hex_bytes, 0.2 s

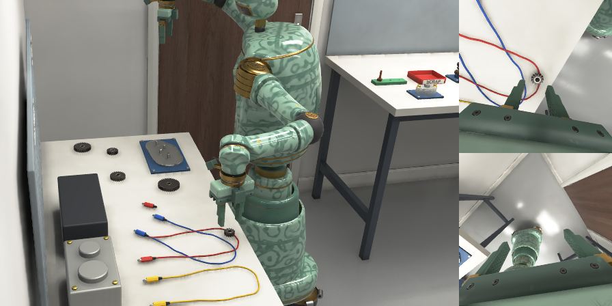R -209 700 2342, 0 100 0, 15 0 99, 110. L 65 894 1338, 1 100 1, 87 -1 49, 43. Base. Camera 948, 3 46 89, 100 -7 0

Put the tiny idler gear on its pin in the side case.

8008008008008008000007E980B8878007FD85A9C5800800800
